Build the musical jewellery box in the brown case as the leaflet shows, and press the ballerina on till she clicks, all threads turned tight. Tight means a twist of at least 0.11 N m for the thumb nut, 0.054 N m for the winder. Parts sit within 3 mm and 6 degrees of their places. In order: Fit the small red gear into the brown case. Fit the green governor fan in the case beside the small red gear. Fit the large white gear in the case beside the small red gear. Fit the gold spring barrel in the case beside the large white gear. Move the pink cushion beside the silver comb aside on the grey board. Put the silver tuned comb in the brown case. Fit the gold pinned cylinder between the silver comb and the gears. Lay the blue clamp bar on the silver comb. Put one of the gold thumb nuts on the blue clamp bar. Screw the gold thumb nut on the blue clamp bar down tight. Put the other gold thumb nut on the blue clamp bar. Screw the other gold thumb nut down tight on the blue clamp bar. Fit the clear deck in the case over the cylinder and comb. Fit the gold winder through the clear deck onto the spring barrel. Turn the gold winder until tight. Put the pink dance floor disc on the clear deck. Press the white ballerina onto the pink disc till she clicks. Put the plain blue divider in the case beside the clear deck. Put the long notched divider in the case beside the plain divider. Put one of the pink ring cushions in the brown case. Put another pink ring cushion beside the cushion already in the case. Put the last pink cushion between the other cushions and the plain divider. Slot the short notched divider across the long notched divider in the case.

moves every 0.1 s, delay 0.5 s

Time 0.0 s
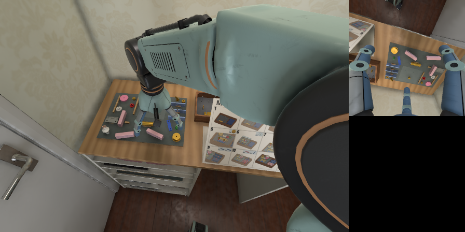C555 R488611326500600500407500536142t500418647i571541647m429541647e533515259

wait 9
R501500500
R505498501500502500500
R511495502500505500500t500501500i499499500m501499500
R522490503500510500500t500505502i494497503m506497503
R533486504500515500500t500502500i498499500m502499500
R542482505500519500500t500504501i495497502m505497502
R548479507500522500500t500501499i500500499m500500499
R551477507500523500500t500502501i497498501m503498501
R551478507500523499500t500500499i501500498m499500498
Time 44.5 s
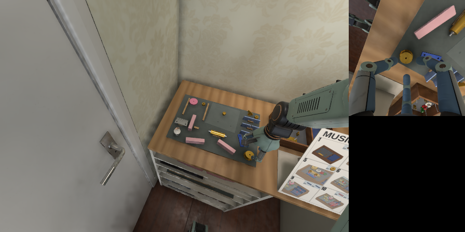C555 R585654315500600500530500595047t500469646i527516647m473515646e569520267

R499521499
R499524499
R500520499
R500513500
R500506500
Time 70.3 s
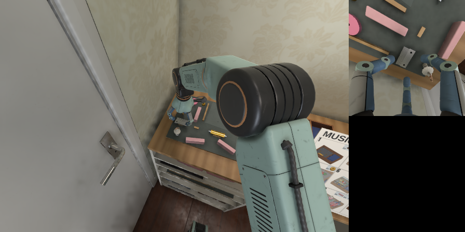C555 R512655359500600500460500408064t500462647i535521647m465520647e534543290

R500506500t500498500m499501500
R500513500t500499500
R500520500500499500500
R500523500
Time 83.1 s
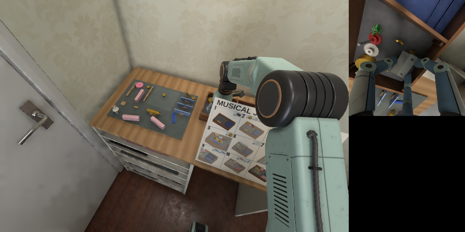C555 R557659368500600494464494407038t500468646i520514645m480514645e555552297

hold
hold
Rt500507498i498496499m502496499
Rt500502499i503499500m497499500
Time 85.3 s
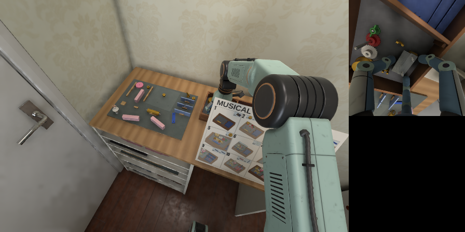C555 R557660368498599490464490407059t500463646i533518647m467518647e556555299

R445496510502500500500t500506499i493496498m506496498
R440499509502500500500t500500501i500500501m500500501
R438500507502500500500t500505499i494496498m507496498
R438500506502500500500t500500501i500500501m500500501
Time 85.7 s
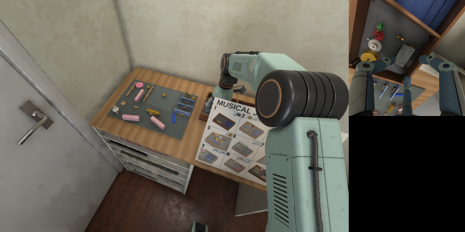C555 R554652368498600491464491407058t500464646i532519647m469519647e554551297

R439500504502500500500t500505499i494496499m506497499
R438500502502500500500t500500501i501500501m499500501
R439500499503500500500t500505499i494497499m506496499
R440501497t500500501i500500501m500500501
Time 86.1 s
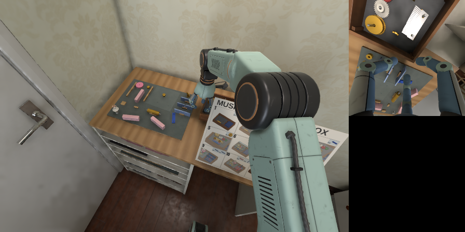C555 R533650372499600493464493407044t500469646i526515645m474515645e544553298

R444502496502500500500t500504499i495497499m505497499
R451505497502499500500t500499501i503502502m497502502
R460508497i503502501m497502501
R474510498501500501500
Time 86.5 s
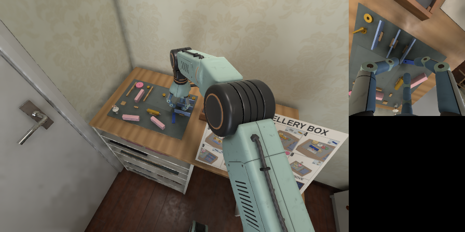C555 R502650374500600496464496407038t500472646i523513645m478513645e526561298

R487511499
R495508500
hold
R500501500
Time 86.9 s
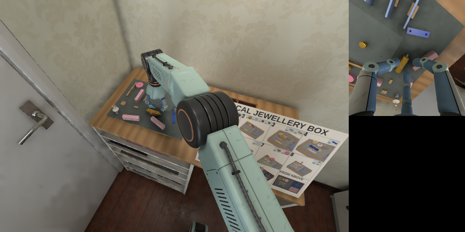C555 R482651373501600499464499407032t500474646i520512645m480511645e517568297

hold
hold
R500500501500505500500
R500500501500512500500
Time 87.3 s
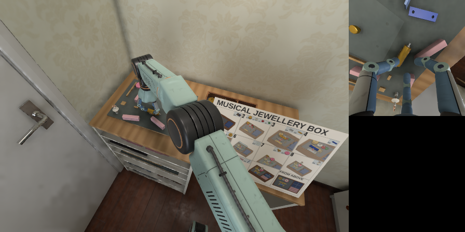C555 R474655373500600500464500407039t500473647i524514646m477514646e512574297

R501500501500522500500
R501500501501532500500t500499500m499500500
R501500502501541501500
R501500503500546501500
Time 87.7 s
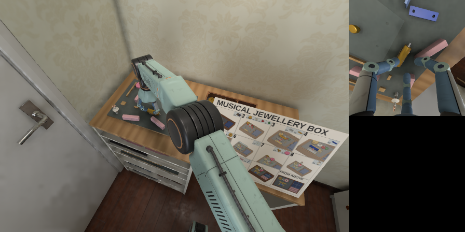C555 R474655373500600500464500407039t500473647i524514646m476514646e512574297

R501500503500549501500
R501500503500550501500t500499500i501500500m499501500
R501499502500549501500
R501500502500550501500
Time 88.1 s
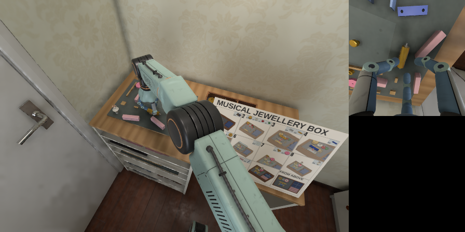C555 R475655373500600500437500422039t500473647i524514646m476514646e512574297

R501500503500550501500
R501500503500549502500i501501500
R501500503501549502500
R501499503501550502500
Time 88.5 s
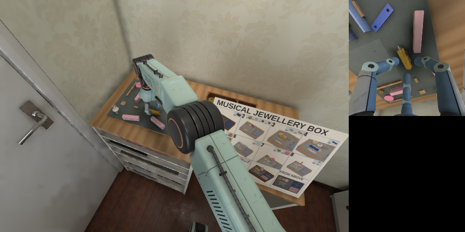C555 R475655375499600501402499482040t500472647i524514646m475514647e513574297

R501500502500550502500
R501500502499549502500t500499500m499500500
R501500503500546502500
R501500503500542502500
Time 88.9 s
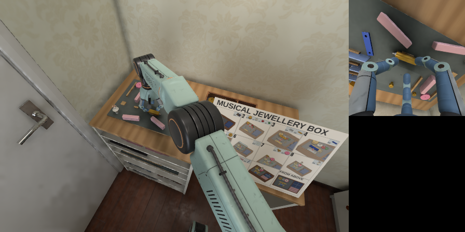C555 R475655376499600503421497561042t500471647i525514647m475515647e513574298

R500500502500535502500
R500500501500527502500
R500499501500519501500
R501499501500511501500
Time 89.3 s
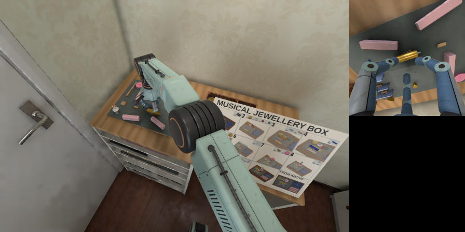C555 R476655377499600504474496596043t500471647i525515647m475515647e513575298

R500501500500505501500
R500500500
hold
hold
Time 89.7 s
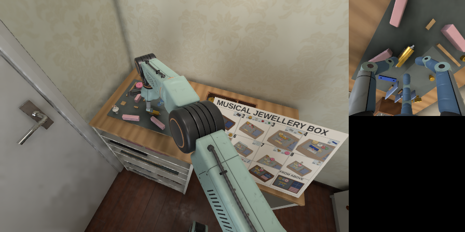C555 R476655378498600505530496595044t500470647i525515647m474515647e514575298

R500507500
R500514500
R500520500500499499500
R500522501
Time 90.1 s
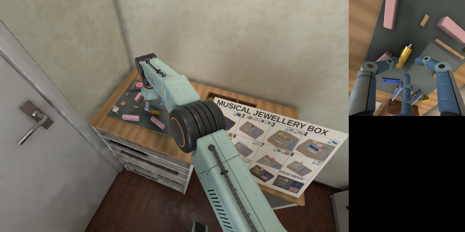C555 R476655378498600505537496593044t500470647i525515647m474515647e514575298

R500520500
R500513501
R500506500
hold
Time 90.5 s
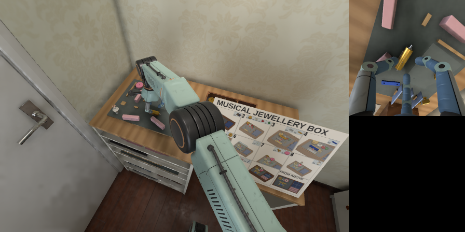C555 R476660378498600505536496593044t500470647i525515647m474515647e514578299

hold
Rt500505500i496497500m505498500
hold
Rt500505500i496498500
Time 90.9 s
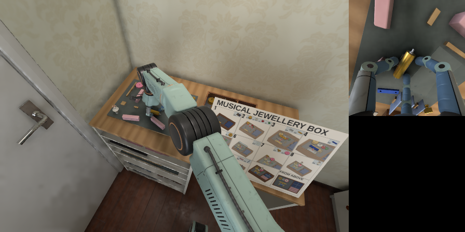C555 R476666378498600505536496593044t500470647i525515647m474515647e513582299

Rt500505500i496498500m504497500
Rt500501500i496498500m504497500
Rt500499500i496498500m504497500
Ri496497500m505497500
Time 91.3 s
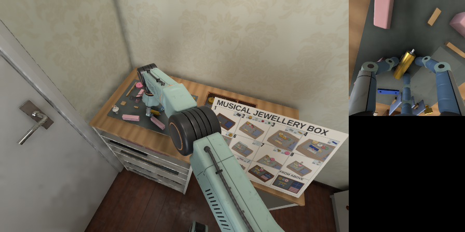C555 R476666378498600505536496593039t500473647i524514647m476514647e513581299

Ri496497500m505497500
Ri495497500m505497500
Rt500502499i499500499m501499499
Rt500506498i496498498m504497497
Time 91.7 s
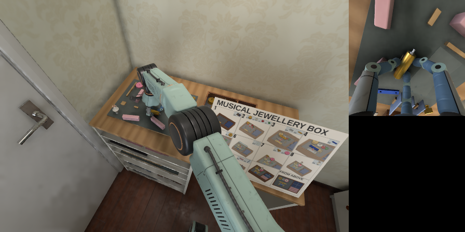C555 R476666378498600505536496593030t500475647i519511647m481511647e513581299

Rt500507498i495496497m506496497
hold
Rt500506498i497496498m504495498
Rm502495498
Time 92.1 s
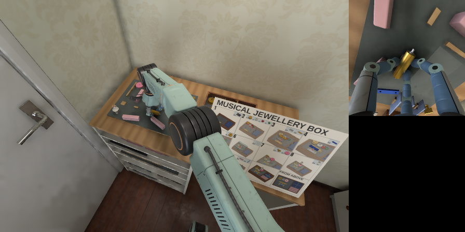C555 R476666378498600505536496593026t500473647i515509647m485509647e513581299

Ri498495498
hold
R500499500
R500494500
R501486500
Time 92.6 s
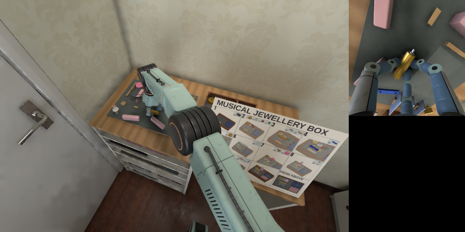C555 R476666378498600505536496593022t500475647i513509646m488509646e513581299

R505473500
R513465500
R529465500i499496499m501495499
R544472500
R555481501
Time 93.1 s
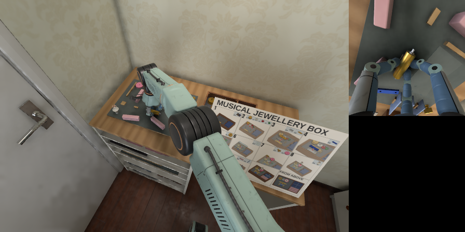C555 R476664378498600505536496593021t500475647i513508646m488509646e513579299

R559491501
R559498501
R559500501
R559500500
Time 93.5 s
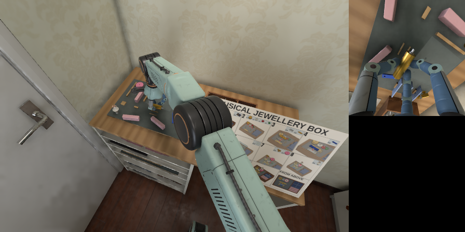C555 R485651378498600505536496593021t500475647i513508646m487508646e521564297

R560499501
R560499501
R558500501
R555500500
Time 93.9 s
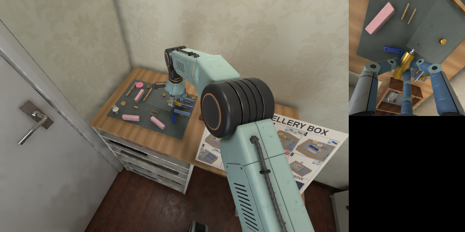C555 R507647378498600505536496593022t500475647i513508646m487508646e531555297

R551500500500501499500
R542500500
R534500501
R523500501
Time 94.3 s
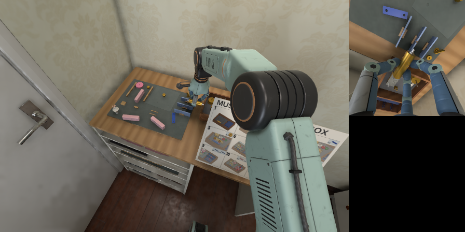C555 R533647378498600505536496593022t500475647i513508646m487508646e544550296

R513500500
R505500500
R501499500
hold
